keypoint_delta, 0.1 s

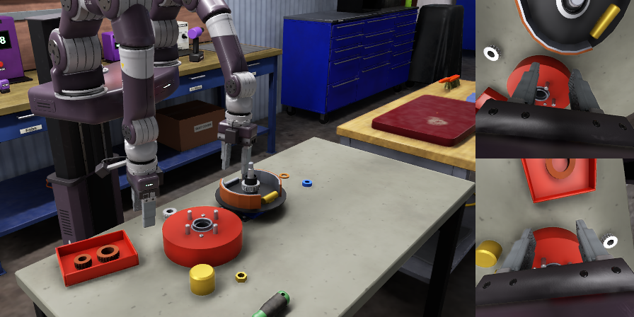R -230 547 937, -7 99 8, -49 -10 87, 63. L -10 502 1109, -7 100 -4, 91 5 -42, 46. Base. Camera 668, 0 40 92, 100 1 0

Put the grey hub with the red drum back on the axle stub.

R532499500518501510500501498 L484517474490498478499501495 B500500500
